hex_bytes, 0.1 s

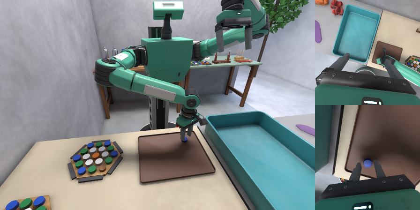R 138 491 550, 0 100 0, -78 0 -62, 39. L 289 83 576, 13 92 -36, -96 3 -27, 110. Base. Camera 1313, 0 50 87, 100 1 0

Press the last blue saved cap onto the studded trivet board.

80380E80D800800800A4B800800800800800800000800800800
